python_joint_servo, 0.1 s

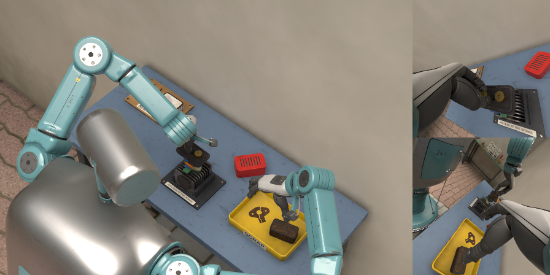R joints 116 66 -89 110 127 -74 -47, 439 -228 183, 0 1 -100, -1 100 1, 96, tips 15 -11 123, 21 104 124, 4 104 125. L joints 143 11 -114 115 95 -88 135, 460 72 164, 0 0 -100, -77 -64 0, 12, tips 17 -30 124, 21 -57 125, 4 -57 126. Torso joints 210. Base. Camera -411 -739 1680, 47 41 -78, 66 -75 1
right.servo_j([2.021, 1.156, -1.552, 1.918, 2.211, -1.299, -0.821])
right.gripper.move(0.096)
right.move_thumb(0.015, -0.011, 0.123)
right.move_index(0.021, 0.104, 0.124)
right.move_middle(0.004, 0.104, 0.125)
left.servo_j([2.491, 0.184, -1.995, 2.008, 1.653, -1.535, 2.358])
left.gripper.move(0.012)
left.move_thumb(0.017, -0.030, 0.124)
left.move_index(0.021, -0.057, 0.125)
left.move_middle(0.004, -0.057, 0.126)
torso.move(0.210)
base.move(0.000, 0.000, 0.000)

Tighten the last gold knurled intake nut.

right.servo_j([2.024, 1.156, -1.550, 1.920, 2.211, -1.301, -0.817])
right.move_thumb(0.016, -0.011, 0.123)
right.move_middle(0.004, 0.105, 0.125)
left.servo_j([2.483, 0.377, -1.974, 2.192, 1.412, -1.332, 1.973])
left.gripper.move(0.000)
left.move_thumb(0.016, -0.051, 0.117)
left.move_index(0.020, -0.045, 0.120)
left.move_middle(0.004, -0.048, 0.122)
torso.move(0.209)
